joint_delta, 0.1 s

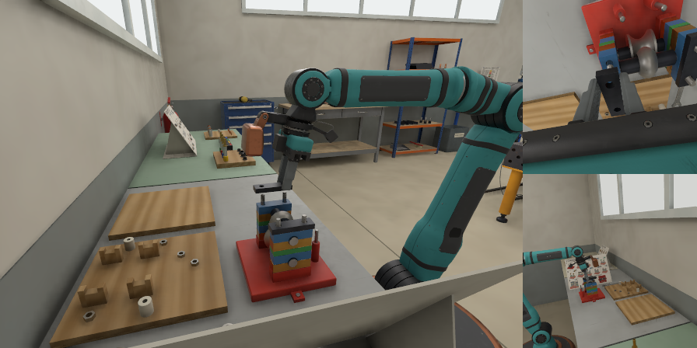R joints 5 -23 112 1 79 -4, 461 -28 1039, 21 0 -98, 1 100 0, 27. Base. Camera 666 551 1282, -23 -91 -34, -97 25 -1

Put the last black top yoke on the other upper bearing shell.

R495497505500499505473 B500500500
